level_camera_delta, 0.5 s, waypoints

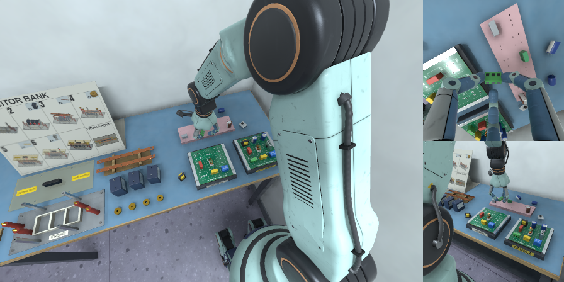R -30 597 427, -3 99 12, 62 -7 78, 31, tips 0 -25 147, 21 12 146, -19 11 145. Base. Camera 1489, 0 84 54, 100 0 0

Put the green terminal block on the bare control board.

R481495484520397484485t500503499i497497499m500500500
